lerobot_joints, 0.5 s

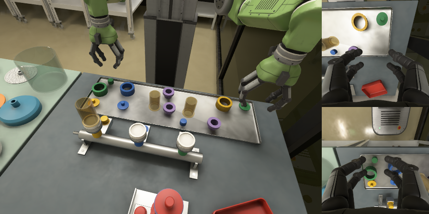R joints -3 -55 62 100 129 136 41, 302 -187 101, 0 0 -100, -1 100 0, 43, tips 19 -29 147, 18 29 147, -18 30 147, -18 -29 147. L joints 22 -23 74 58 125 141 10, 443 344 145, 1 0 -100, 6 100 0, 60, tips 19 38 147, 18 -38 147, -18 -38 147, -18 38 147. Torso joints 832. Base. Camera 846 106 518, -64 -9 -76, -18 98 4
{"right_j1.pos": -2.6, "right_j2.pos": -55.1, "right_j3.pos": 61.9, "right_j4.pos": 99.9, "right_j5.pos": 129.3, "right_j6.pos": 135.5, "right_j7.pos": 41.3, "right_grip.pos": 34, "right_thumb_x.pos": 18.5, "right_thumb_y.pos": -29.2, "right_thumb_z.pos": 146.5, "right_index_x.pos": 18.4, "right_index_y.pos": 29.4, "right_index_z.pos": 146.8, "right_middle_x.pos": -18.4, "right_middle_y.pos": 29.8, "right_middle_z.pos": 146.8, "right_ring_x.pos": -18.4, "right_ring_y.pos": -29.3, "right_ring_z.pos": 146.7, "left_j1.pos": 22.1, "left_j2.pos": -22.6, "left_j3.pos": 74.2, "left_j4.pos": 58.3, "left_j5.pos": 125.1, "left_j6.pos": 141.3, "left_j7.pos": 9.7, "left_grip.pos": 47, "left_thumb_x.pos": 18.8, "left_thumb_y.pos": 37.7, "left_thumb_z.pos": 146.9, "left_index_x.pos": 18.4, "left_index_y.pos": -38.2, "left_index_z.pos": 146.7, "left_middle_x.pos": -18.4, "left_middle_y.pos": -37.7, "left_middle_z.pos": 146.7, "left_ring_x.pos": -18.4, "left_ring_y.pos": 37.7, "left_ring_z.pos": 146.7, "t1.pos": 832.2, "forward.pos": 0.0, "left.pos": 0.0, "turn_left.pos": 0.0}

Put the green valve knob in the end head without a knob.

{"right_j1.pos": -1.7, "right_j2.pos": -46.9, "right_j3.pos": 47.7, "right_j4.pos": 96.5, "right_j5.pos": 138.9, "right_j6.pos": 120.3, "right_j7.pos": 50.0, "right_grip.pos": 19, "right_thumb_x.pos": 18.5, "right_thumb_y.pos": -19.4, "right_thumb_z.pos": 146.5, "right_index_x.pos": 18.4, "right_index_y.pos": 19.8, "right_index_z.pos": 146.8, "right_middle_x.pos": -18.4, "right_middle_y.pos": 18.4, "right_middle_z.pos": 146.8, "right_ring_x.pos": -18.4, "right_ring_y.pos": -19.7, "right_ring_z.pos": 146.7, "left_j1.pos": 22.1, "left_j2.pos": -22.6, "left_j3.pos": 74.2, "left_j4.pos": 58.4, "left_j5.pos": 125.0, "left_j6.pos": 141.3, "left_j7.pos": 9.8, "left_grip.pos": 48, "left_thumb_x.pos": 18.8, "left_thumb_y.pos": 37.8, "left_thumb_z.pos": 146.9, "left_index_x.pos": 18.4, "left_index_y.pos": -37.6, "left_index_z.pos": 146.4, "left_middle_x.pos": -18.4, "left_middle_y.pos": -37.8, "left_middle_z.pos": 146.6, "left_ring_x.pos": -18.4, "left_ring_y.pos": 37.0, "left_ring_z.pos": 146.4, "t1.pos": 832.3, "forward.pos": 0.0, "left.pos": 0.0, "turn_left.pos": 0.0}
